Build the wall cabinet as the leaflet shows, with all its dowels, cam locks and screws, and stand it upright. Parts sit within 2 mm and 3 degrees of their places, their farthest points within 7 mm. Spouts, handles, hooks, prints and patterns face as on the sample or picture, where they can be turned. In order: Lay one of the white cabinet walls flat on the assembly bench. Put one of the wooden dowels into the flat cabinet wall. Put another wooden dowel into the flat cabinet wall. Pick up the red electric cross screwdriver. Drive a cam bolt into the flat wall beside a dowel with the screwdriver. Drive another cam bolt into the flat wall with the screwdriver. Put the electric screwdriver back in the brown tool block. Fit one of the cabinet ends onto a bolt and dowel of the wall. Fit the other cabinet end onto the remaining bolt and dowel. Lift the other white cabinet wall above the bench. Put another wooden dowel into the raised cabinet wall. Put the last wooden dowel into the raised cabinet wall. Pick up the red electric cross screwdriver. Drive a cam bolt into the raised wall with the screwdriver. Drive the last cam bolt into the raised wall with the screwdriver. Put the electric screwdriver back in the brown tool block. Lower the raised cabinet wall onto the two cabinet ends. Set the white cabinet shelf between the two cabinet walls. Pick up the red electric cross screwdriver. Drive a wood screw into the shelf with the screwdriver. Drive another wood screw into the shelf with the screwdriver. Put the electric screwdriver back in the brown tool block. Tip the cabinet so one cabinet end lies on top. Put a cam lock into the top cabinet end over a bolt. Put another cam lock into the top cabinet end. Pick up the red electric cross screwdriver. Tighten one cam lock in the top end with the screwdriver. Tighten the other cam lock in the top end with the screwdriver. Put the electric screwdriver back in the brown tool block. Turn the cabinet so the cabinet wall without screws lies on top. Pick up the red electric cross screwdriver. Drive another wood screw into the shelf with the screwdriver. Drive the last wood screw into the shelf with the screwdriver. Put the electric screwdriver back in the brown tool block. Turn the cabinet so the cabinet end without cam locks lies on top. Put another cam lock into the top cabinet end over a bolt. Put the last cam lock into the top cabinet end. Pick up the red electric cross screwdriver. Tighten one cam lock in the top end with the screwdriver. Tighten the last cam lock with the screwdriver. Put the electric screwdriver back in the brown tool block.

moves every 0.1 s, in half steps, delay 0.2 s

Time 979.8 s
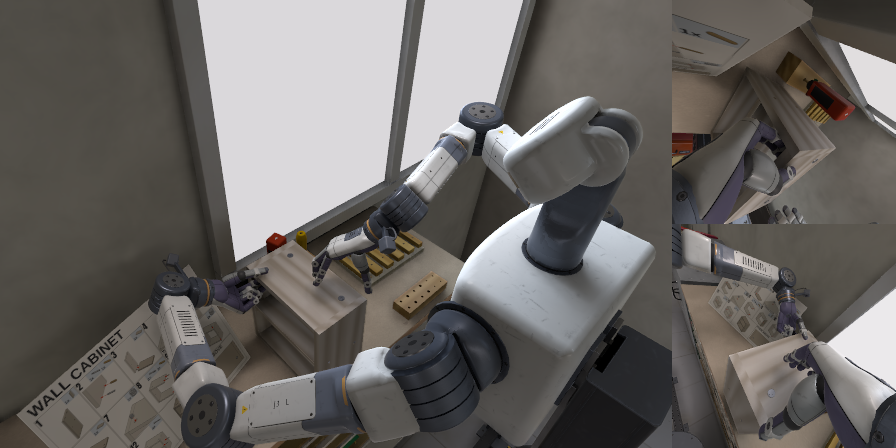C539 R511681419497599484402500520096t515488623i521602625m504600625r488603623l471596607e587623488 L467695437587481546487402483011t515467624i524441626m507442625r490457556l478459551e464674339

R481502524502502499500t500518502i500488501m500487501r500489500l501490505e504490502
R463500549504506499500i500490500m500488500r500489500l500490505e507488502
R446500573504510499500t500511500i500494499m500488500r500489500l500491503e507494502
R437500587507512499500t500503500i500493499m500496500r500490500l500496501e500498500
